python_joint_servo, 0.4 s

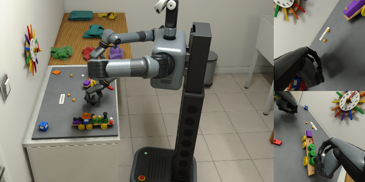R joints 13 66 -20 128 63 -62 7, 511 -215 97, 0 0 -100, 76 65 0, 8, tips 17 28 108, 25 61 109, 6 45 64, -14 43 56. L joints 89 51 -100 120 -132 90 -78, 452 128 42, 0 32 -95, -97 -22 -7, 4, tips 17 -30 108, 25 -57 109, 6 -44 66, -13 -41 59. Torso joints 615. Base. Camera 28 1480 1073, 10 -83 -55, -99 -14 3
right.servo_j([0.225, 1.158, -0.347, 2.239, 1.105, -1.087, 0.129])
right.gripper.move(0.008)
right.move_thumb(0.017, 0.028, 0.108)
right.move_index(0.025, 0.061, 0.109)
right.move_middle(0.006, 0.045, 0.064)
right.move_ring(-0.014, 0.043, 0.056)
left.servo_j([1.557, 0.888, -1.746, 2.090, -2.305, 1.568, -1.361])
left.gripper.move(0.004)
left.move_thumb(0.017, -0.030, 0.108)
left.move_index(0.025, -0.057, 0.109)
left.move_middle(0.006, -0.044, 0.066)
left.move_ring(-0.013, -0.041, 0.059)
torso.move(0.615)
base.move(0.000, 0.000, 0.000)

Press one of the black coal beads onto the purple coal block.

right.servo_j([0.225, 1.157, -0.348, 2.238, 1.104, -1.086, 0.129])
right.gripper.move(0.000)
right.move_thumb(0.018, 0.034, 0.106)
right.move_index(0.024, 0.053, 0.105)
right.move_ring(-0.013, 0.043, 0.056)
left.servo_j([1.498, 1.135, -1.711, 2.146, -2.325, 1.236, -1.362])
left.gripper.move(0.000)
left.move_thumb(0.018, -0.034, 0.107)
left.move_index(0.025, -0.053, 0.107)
left.move_ring(-0.013, -0.042, 0.058)
